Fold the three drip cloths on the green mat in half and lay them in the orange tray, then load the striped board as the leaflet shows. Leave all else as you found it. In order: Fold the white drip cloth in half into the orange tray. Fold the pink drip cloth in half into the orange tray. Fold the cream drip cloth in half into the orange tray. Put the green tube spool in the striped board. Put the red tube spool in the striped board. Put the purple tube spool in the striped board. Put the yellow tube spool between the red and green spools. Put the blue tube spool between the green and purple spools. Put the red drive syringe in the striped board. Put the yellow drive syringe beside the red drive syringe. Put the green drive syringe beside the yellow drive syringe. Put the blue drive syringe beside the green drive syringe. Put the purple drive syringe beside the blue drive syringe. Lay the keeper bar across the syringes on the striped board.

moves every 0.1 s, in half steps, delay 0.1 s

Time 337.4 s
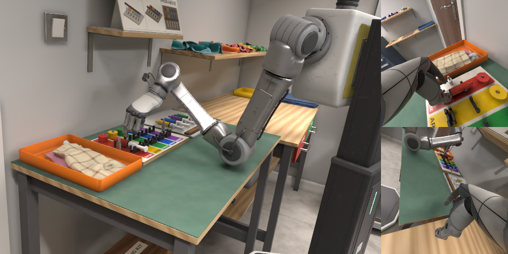C517 R605577617500600500408500461047t512508634i516594636m507547581r489543571e686468649 L463589503478597512548500588016t515472634i516427636m507453580r489456571e553590494

L513480511498534496500t500502500i500498500
L514482516496536496500
L516488518496536496500
L516494518496536496500
L516496522498536496500e502502478
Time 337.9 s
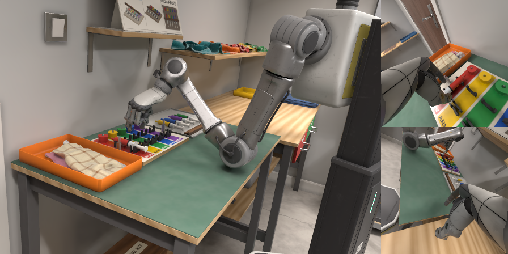C517 R605577617500600500408500461047t512508634i516594636m507547581r489543571e686468649 L467585507486598514572500569019t514474634i517425636m507453580r489456571e553591490

L517496526498536498500
L521496530496536498500
L522496535496536498500
L522496537496536498500
L524498539496536498500
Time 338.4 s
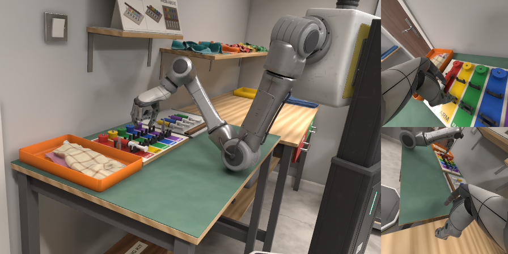C517 R605577617500600500408500461047t512508634i516594636m507547581r489543571e686468649 L472584515493599514590500543019t514474634i517425636m507453580r489456571e555592485

L526498539496536498500
L526498541496536498500
L525498543496536498500e495500493
L525498545496536500500e488498485
L525496545496536500500e477496471
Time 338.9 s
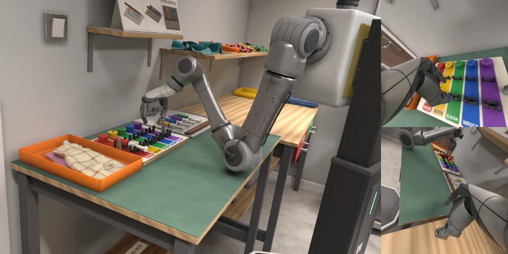C517 R605577617500600500408500461047t512508634i516594636m507547581r489543571e686468649 L479584526499599510599500512019t514474634i517425636m507453580r489456571e555592484

L525496545496536500500e468492464
L525498543496536500500e467492470
L525500543498536500500e475494485
L523498543498536500500e482496496
L522498541496536500500e484494500
